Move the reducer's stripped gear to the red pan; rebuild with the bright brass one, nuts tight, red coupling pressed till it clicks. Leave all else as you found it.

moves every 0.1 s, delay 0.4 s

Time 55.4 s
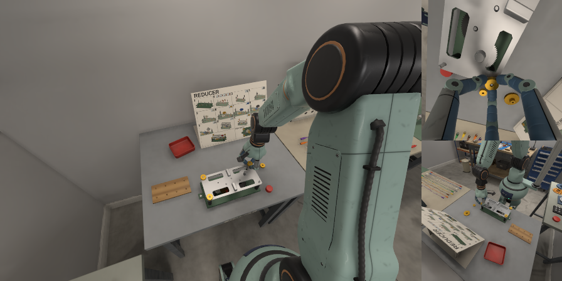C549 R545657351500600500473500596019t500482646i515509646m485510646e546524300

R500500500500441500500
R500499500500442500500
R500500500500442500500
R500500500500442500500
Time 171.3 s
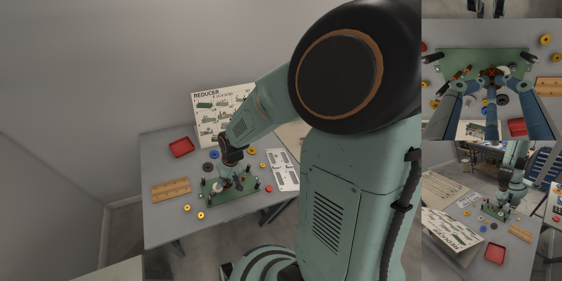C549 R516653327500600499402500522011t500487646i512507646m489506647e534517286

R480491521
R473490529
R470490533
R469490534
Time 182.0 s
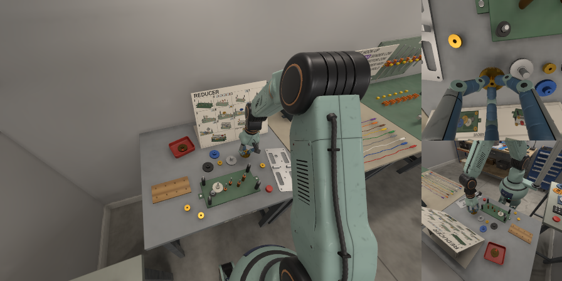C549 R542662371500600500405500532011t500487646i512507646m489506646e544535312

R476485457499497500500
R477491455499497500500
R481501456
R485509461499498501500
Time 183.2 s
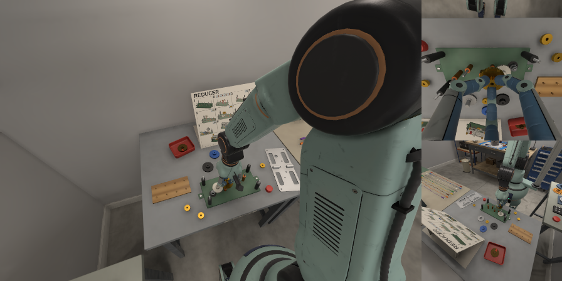C549 R516653327501600500402501522011t500487646i512507646m489506646e534516285

R500504500
R501503500
R500503500i485489490
R500503500
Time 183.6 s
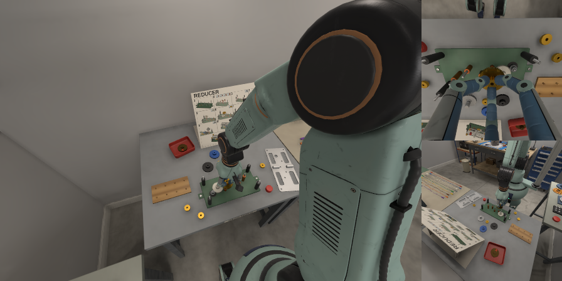C549 R516654327500600499402500522011t500487646i512507646m489506646e534517286

R500503500
hold
R500501500
hold
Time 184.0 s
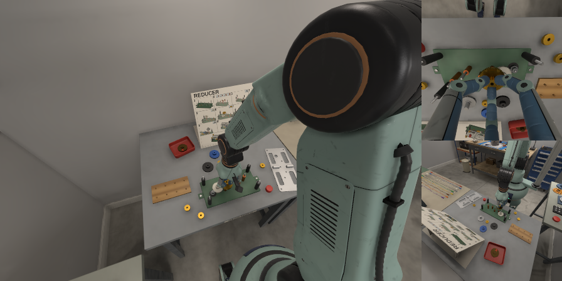C549 R516656327500600499402500522011t500487646i513507646m489506646e533517287

hold
hold
R500506499
R500512499
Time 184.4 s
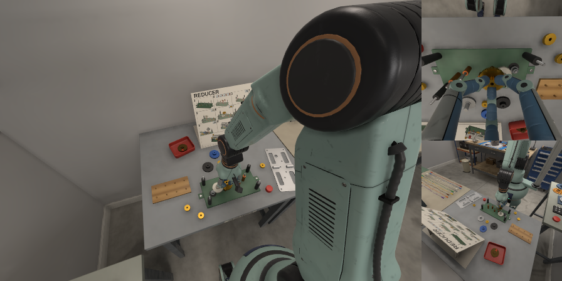C549 R516657327500600499402500522011t500487646i513507646m489506646e533518288

R500516499
R500518499
R501517499
R501514499t501509495i489492493m510493494
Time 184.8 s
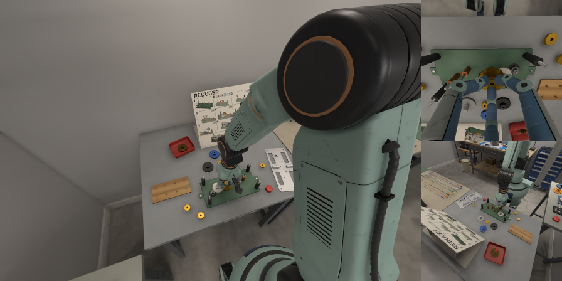C549 R516658327500600500402500522011t500487646i513507646m489506646e533519289

R500508499t500503499i496497498m504498498
Rt500499500i501500500m499500500
Rt500497500i503501500m498502500
Rt500495500i504502500m496502500
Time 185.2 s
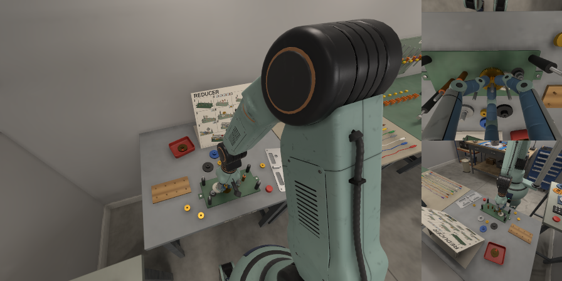C549 R516666327500600500402500522011t500487646i512507646m489506646e530523295

Rt500492500i506503500m494503500
Rt500494500i504502500m495503500
Rt500497500m497502500
hold
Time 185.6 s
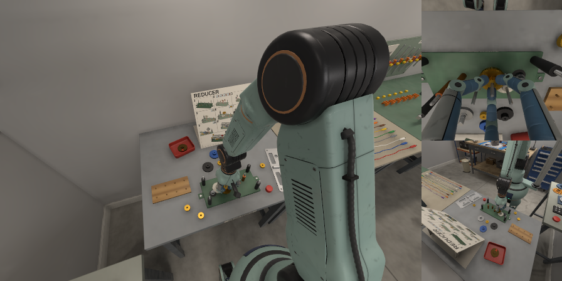C549 R516667327500600499402500522016t500485646i514508646m486508647e530524297

hold
R500492500
R500484500
R500479500
R500478500t500499500i501501500m499500500
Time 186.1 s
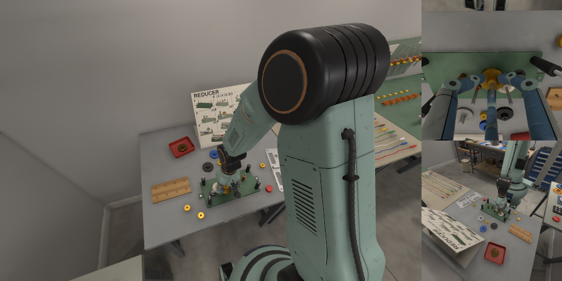C549 R516667327500600499402500522028t500478647i519510646m481511646e530524296

R499475505500504500500
R497475512500508500500
R494481526499510500500
R491488539499510500500
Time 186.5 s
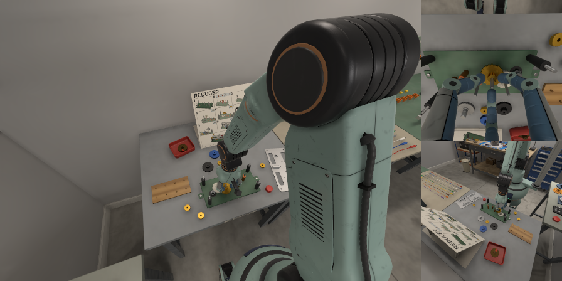C549 R516660327500600500402500522028t500478647i519511646m481511646e532519290

R490496546500511500500
R489503547500511499500
R489508547500511499500
R489512547501511500500
